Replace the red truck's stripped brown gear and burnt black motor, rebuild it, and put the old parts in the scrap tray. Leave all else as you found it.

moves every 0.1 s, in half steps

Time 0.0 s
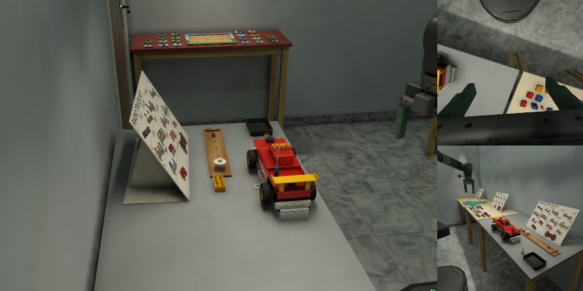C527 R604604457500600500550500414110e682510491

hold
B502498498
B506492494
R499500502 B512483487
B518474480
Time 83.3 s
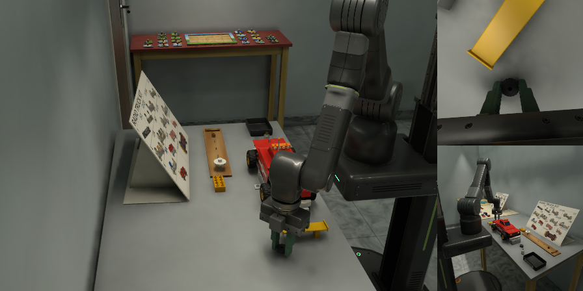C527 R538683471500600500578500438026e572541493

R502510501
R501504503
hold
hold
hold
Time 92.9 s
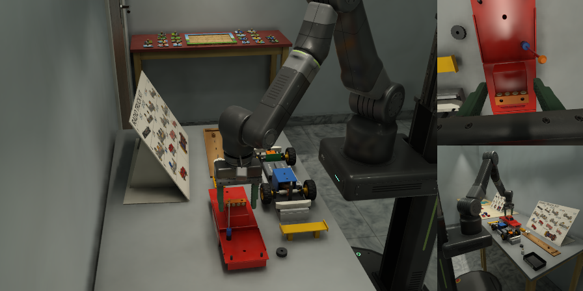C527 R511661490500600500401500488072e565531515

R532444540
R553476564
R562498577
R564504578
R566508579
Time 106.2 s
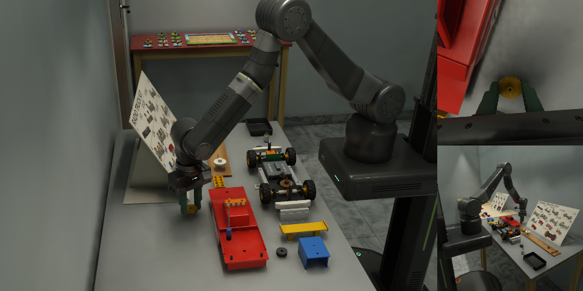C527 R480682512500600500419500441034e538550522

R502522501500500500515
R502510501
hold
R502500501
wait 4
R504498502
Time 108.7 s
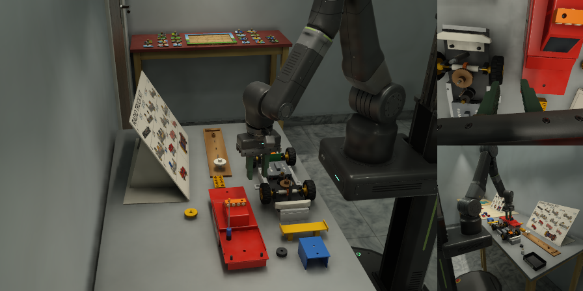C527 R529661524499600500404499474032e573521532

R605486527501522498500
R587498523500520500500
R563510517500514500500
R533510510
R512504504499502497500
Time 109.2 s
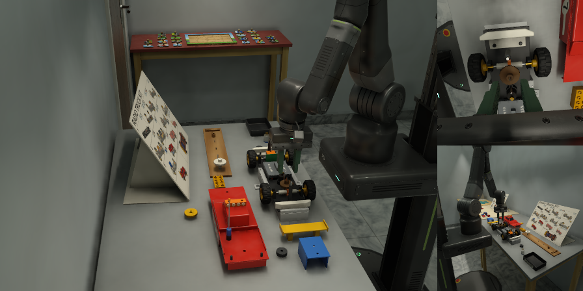C527 R549661529499600500401499488032e583516534

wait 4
R500500500
hold
R500500500
R500500500
hold
hold
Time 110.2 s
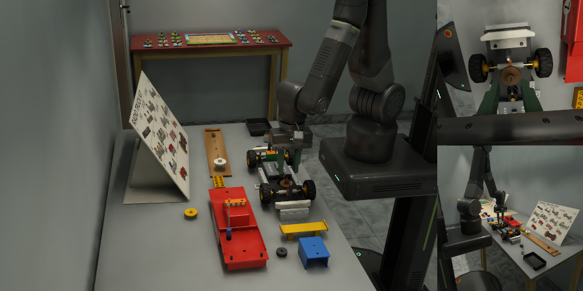C527 R549661529501600500401501488032e583516534

R500522500
R497542501
R497542501
R500530500499500502475
R502516501
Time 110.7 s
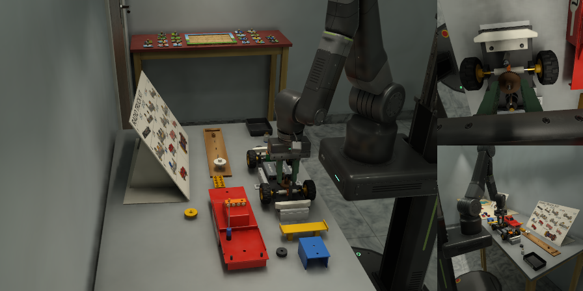C527 R548668529501600500401501488032e574521528

R502506501
hold
hold
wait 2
R502480501500500500504
R502460501
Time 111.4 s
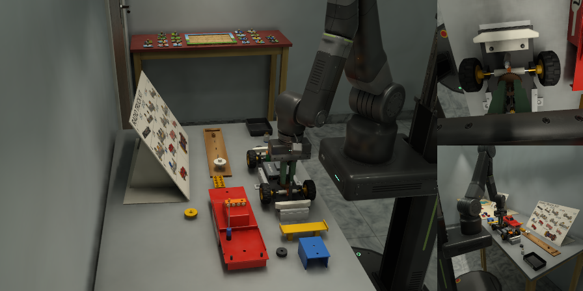C527 R549668529500600500401500488011e575521528

R502450501
R499450502
R499446502
R500440504
R500428518
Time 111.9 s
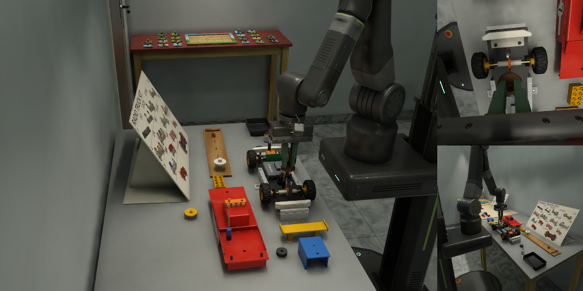C527 R549656529500600500401500488011e590513540

R498424541
R497454579
R494492611
R492512625
R492514630
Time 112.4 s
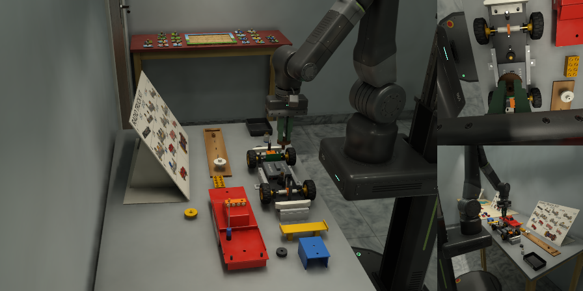C527 R547645551500600498401500488011e599510553

R492514630
R492514630
R493514628
R493516628
R493524628
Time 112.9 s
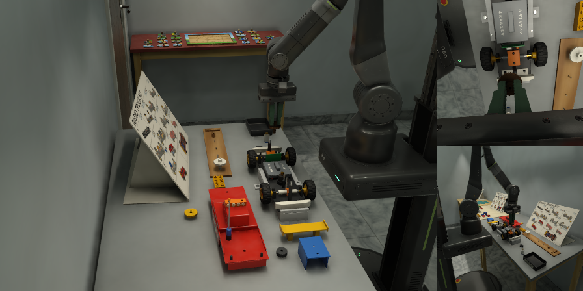C527 R545648581500600498401499488011e589512562

R494530626
R495536624
R493538623
R493540623503500499500
R494540622
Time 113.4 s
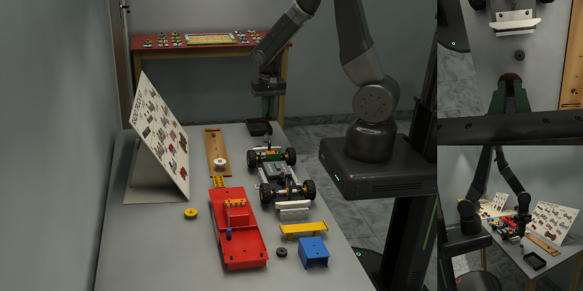C527 R543657617500600499401500488011e574519581

R495538618
R495538609
R497538583
R499538553
R499524524
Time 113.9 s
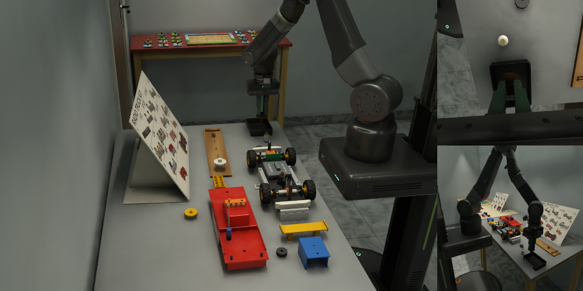C527 R542667642500600499401500488011e566529599

hold
hold
R501500498
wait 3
R502498496
hold
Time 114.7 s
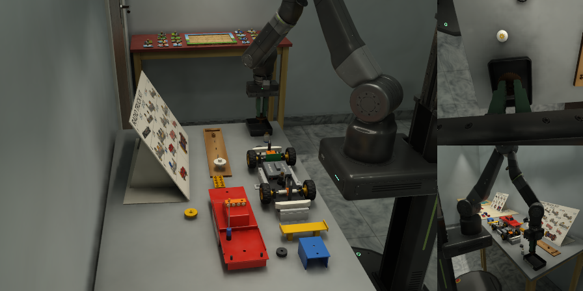C527 R542668642500600500401500488011e565530601

hold
hold
R500516500
R500532500
R500536500
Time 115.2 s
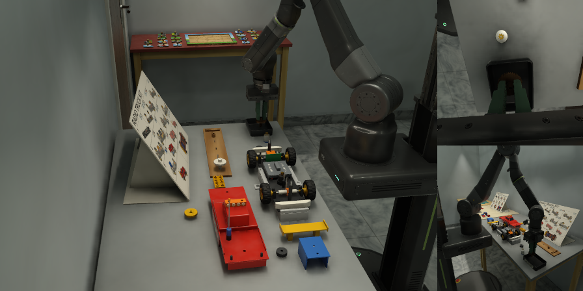C527 R541673643500600500401500488011e563532602

R501528498
R501520498
R501514498502500501521
R503508499
R503504499500500500500
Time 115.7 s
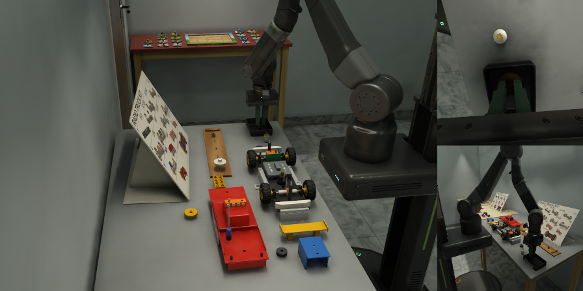C527 R541677643500600500401500488011e560536605

R501500498
hold
R501498498
hold
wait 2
R501474498
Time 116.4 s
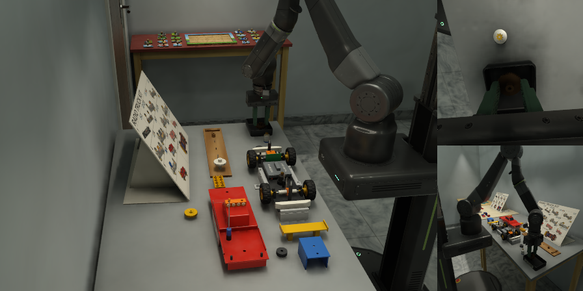C527 R541677643500600500401500488032e560536605

R500448496
R503428475
R504428451500500500505
R507446419
R507472390
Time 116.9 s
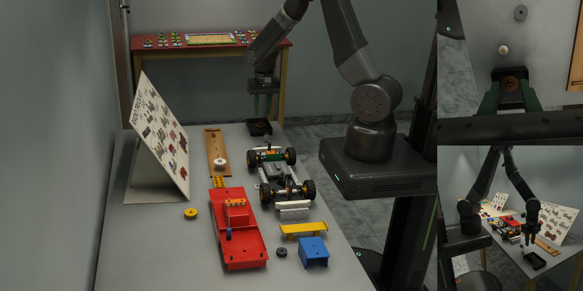C527 R542662633500600500401500488032e569525592

R507484377
R508486375
R509486377
R509486377
R508488375
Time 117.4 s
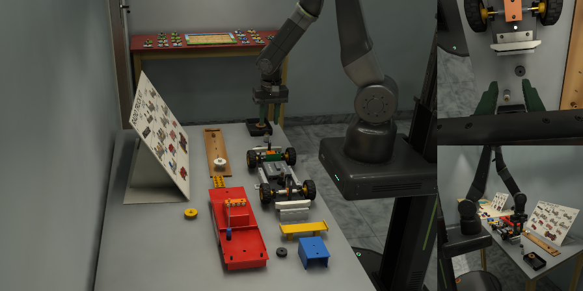C527 R544658604500600501401500489037e575517572

R508492375
R508498375
R507502377
R507506377
R507508377
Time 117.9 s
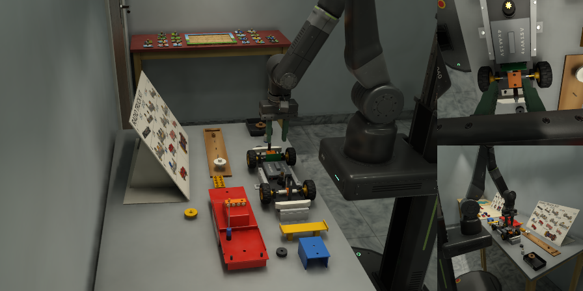C527 R546657571500600501401500489037e581514554

R506510378
R506514387
R505522413
R502526441
R502518470
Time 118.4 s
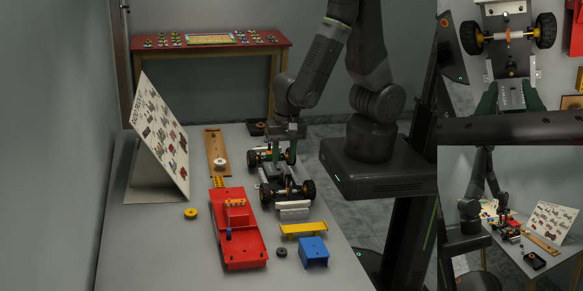C527 R548662542500600501401500488037e579517540

hold
hold
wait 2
R500500500
hold
R499500502
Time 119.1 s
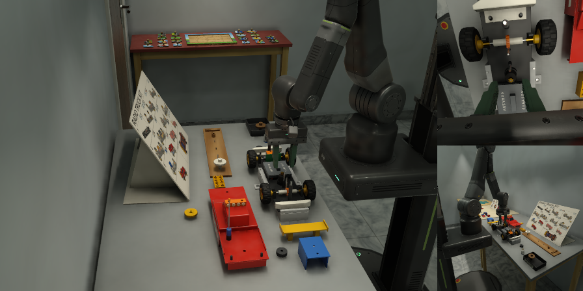C527 R548663541500600500401500488037e578517539

hold
hold
hold
R500516500
R500534500
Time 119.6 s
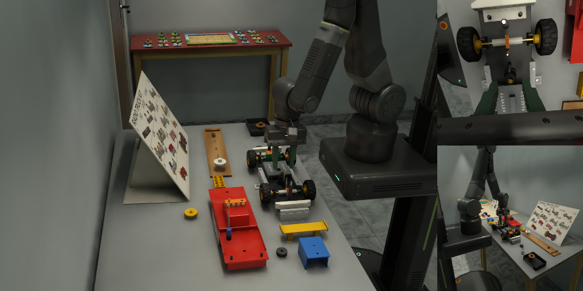C527 R547665541500600500401500488037e576518538

R500540500
R500536500
R502528501
R502518501500500500475
R500510500
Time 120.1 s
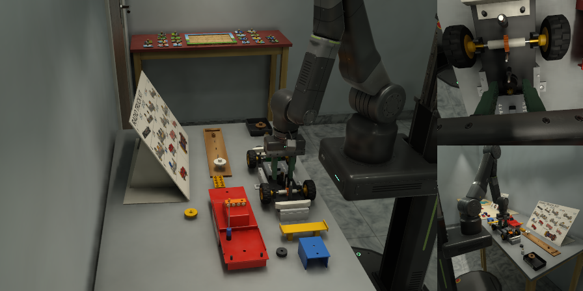C527 R547673541500600500401500488037e565524532

R500504500
hold
R501500503
hold
hold
R502500501500500500504
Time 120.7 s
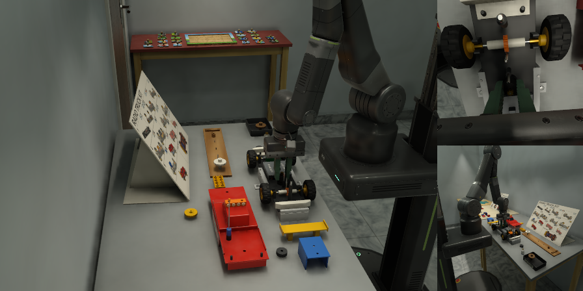C527 R547674541500600500401500488020e564525532

hold
hold
R502476501
R502448501
R501418503
R499404511
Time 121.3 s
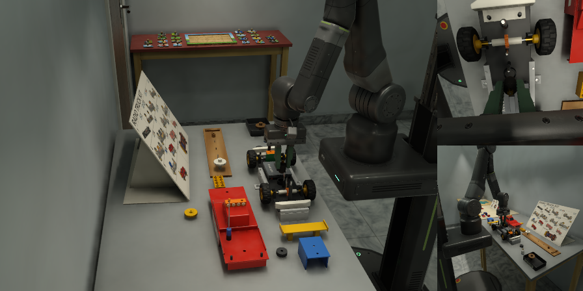C527 R547664541500600500401500488020e577518538

R499422553
R494454598
R491482623
R491496632
R492502634
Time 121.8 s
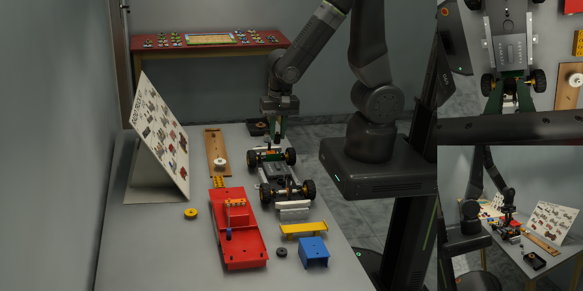C527 R545652569500600499401500489020e588512555

R492504634
R493508632
R495512633
R495518633
R493526632
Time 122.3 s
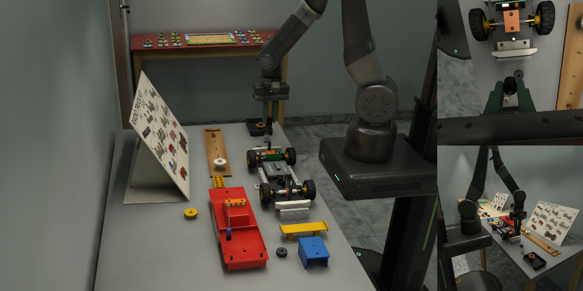C527 R543655603500600499401500489020e579515571

R494530631
R494530631
R494528631
R495528629
R495528624
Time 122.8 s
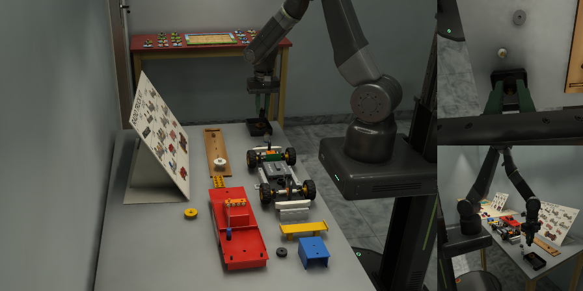C527 R541662637500600499401500489020e569525593

R494528615
R496532589
R499534557
R500524527
hold
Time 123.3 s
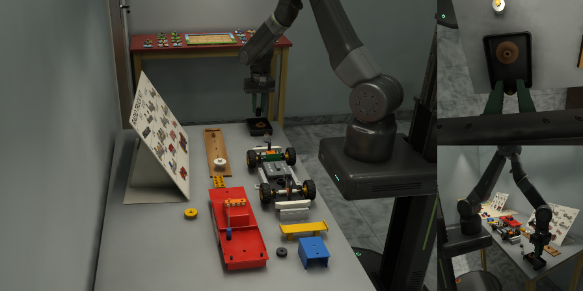C527 R540669654500600500401500488020e565534607

R502500501
hold
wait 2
R502498496
hold
hold
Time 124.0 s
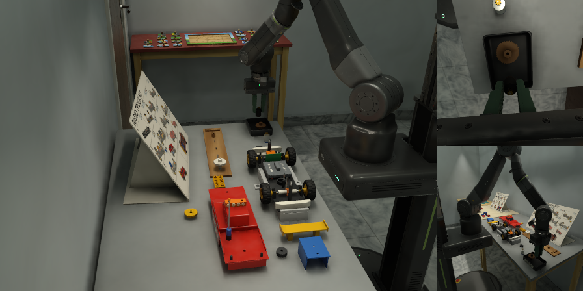C527 R540669654500600500401500488020e565534607

hold
R501518498
R501538498
R501544498
R501538498
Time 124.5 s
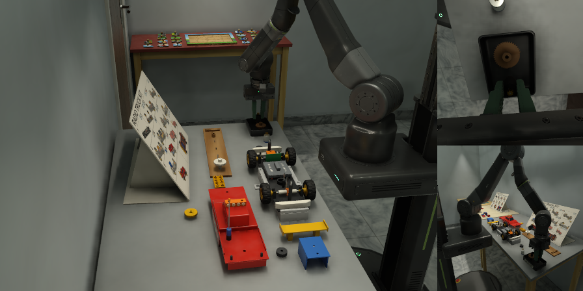C527 R540677654500600500401500488020e562538610

R501528498
R501520498500500500517
R501510498
hold
hold
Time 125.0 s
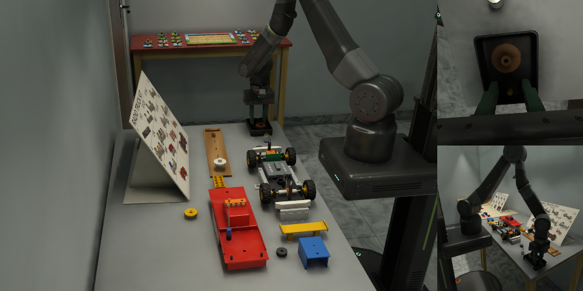C527 R540681654500600500401500488037e559541612

hold
hold
R501478498
R503456495
R506444474
R512450448
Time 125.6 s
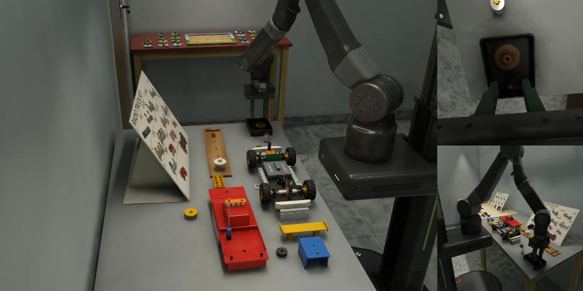C527 R540675653500600500401500489037e563536608

R516464427
R519478416
R522486410
R520490414
R517502430
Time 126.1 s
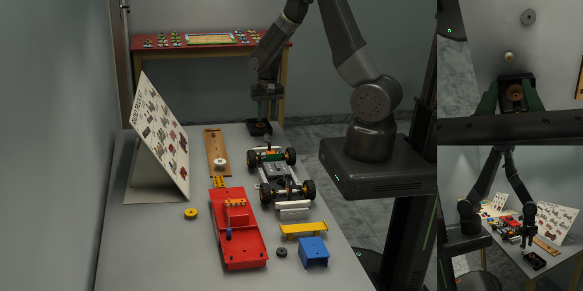C527 R545667631500600500401500488037e567527594

R511512450
R507510472
hold
hold
hold
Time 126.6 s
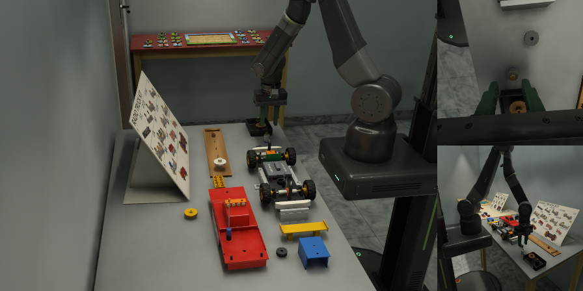C527 R547669624500600500401500488037e566526591

R496518498
R492538498
R494548499
R498544499
R501534498
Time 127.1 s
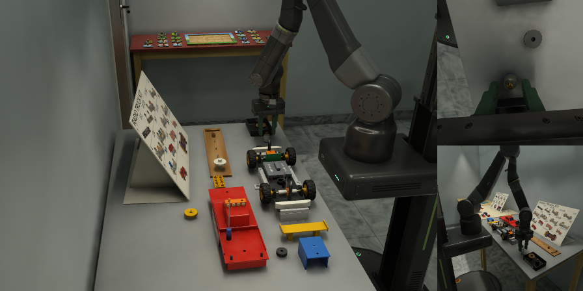C527 R545679624501600500401501488037e558532596

R501522498502500501476
R501512498
R501504498
hold
R503500499
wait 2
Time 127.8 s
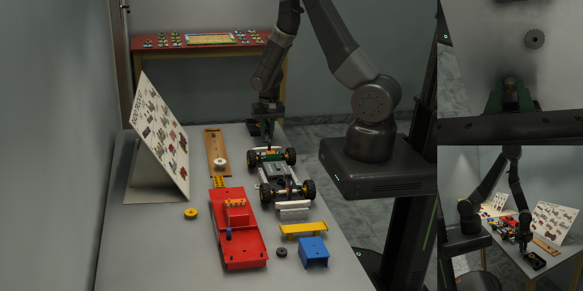C527 R545681624500600500401500489020e556535597

R501500498500500500504
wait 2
R502472492
R503442481
R503426448
R503426412
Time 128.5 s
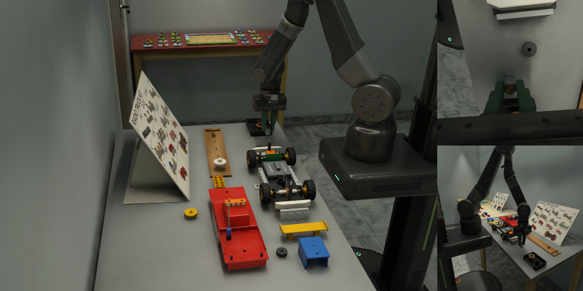C527 R546670617500600501401500489020e563527589

R503428390
R504432384
R504436379
R503442377497500501500
R504464370
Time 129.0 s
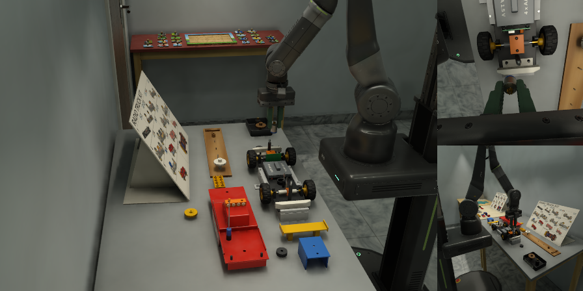C527 R546653586500600501401500488020e582514565

R504488366
R505504364
R505512364
R502516365
R503524372
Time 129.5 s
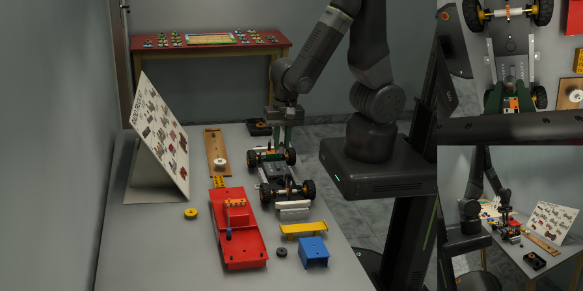C527 R547655550500600501401500488020e587513549

R504546411
R502566454
R499560484
R498540495
R500518500
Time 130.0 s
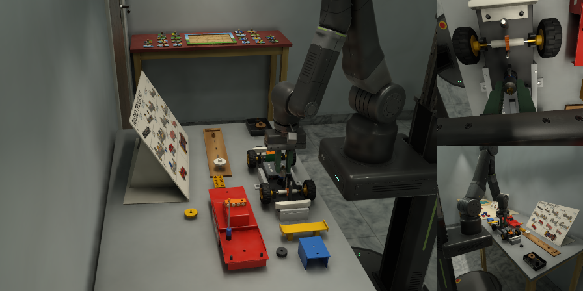C527 R547668541500600500401500488020e572520536

R502508501
hold
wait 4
R499498502
hold
R501500503
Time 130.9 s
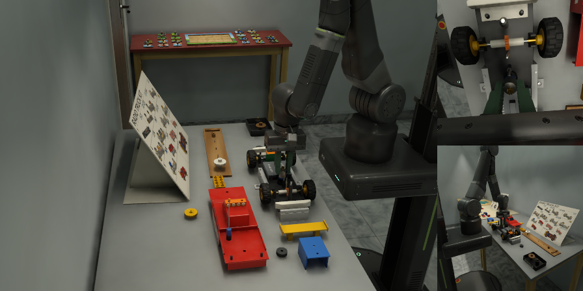C527 R547669541500600500401500488020e571521535

hold
hold
R500504500
R500510500
R500512500
